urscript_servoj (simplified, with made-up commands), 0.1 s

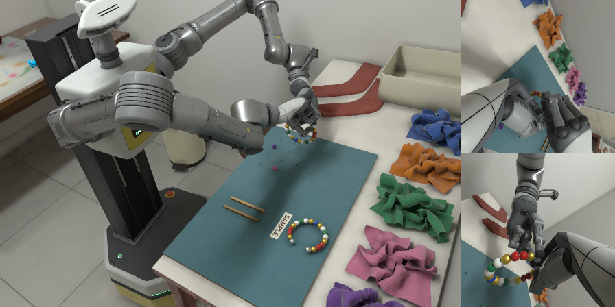R joints 116 36 -124 106 -19 -34 125, 648 133 120, 57 26 -78, 33 79 51, 1, tips 18 38 122, 19 62 123, 7 47 76, -11 43 68. L joints 92 83 -94 125 117 -17 115, 603 138 139, 1 -100 -7, -58 -6 81, 1, tips 17 -39 134, 17 -63 135, 7 -49 68, -11 -47 60. Torso joints 513. Camera 888 -717 786, -41 64 -65, 89 45 -11
right: servoj([2.0304, 0.6329, -2.1604, 1.8539, -0.3273, -0.5899, 2.1863])
right: rq_move(254)
right: set_thumb([0.018, 0.038, 0.122])
right: set_index([0.019, 0.062, 0.123])
right: set_middle([0.007, 0.047, 0.076])
right: set_ring([-0.011, 0.043, 0.068])
left: servoj([1.6025, 1.4407, -1.6359, 2.1883, 2.0392, -0.2958, 2.0015])
left: rq_move(252)
left: set_thumb([0.017, -0.039, 0.134])
left: set_index([0.017, -0.063, 0.135])
left: set_middle([0.007, -0.049, 0.068])
left: set_ring([-0.011, -0.047, 0.060])
set_torso([0.513])

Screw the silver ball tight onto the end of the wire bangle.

right: servoj([2.0340, 0.5644, -2.1548, 1.9684, -0.0310, -0.9590, 2.3147])
right: set_thumb([0.018, 0.044, 0.119])
right: set_index([0.019, 0.055, 0.120])
right: set_middle([0.007, 0.047, 0.073])
right: set_ring([-0.011, 0.043, 0.066])
left: servoj([1.6042, 1.4394, -1.6366, 2.1869, 2.0383, -0.2960, 2.0037])
left: rq_move(255)
left: set_thumb([0.025, -0.054, 0.129])
left: set_index([0.020, -0.047, 0.129])
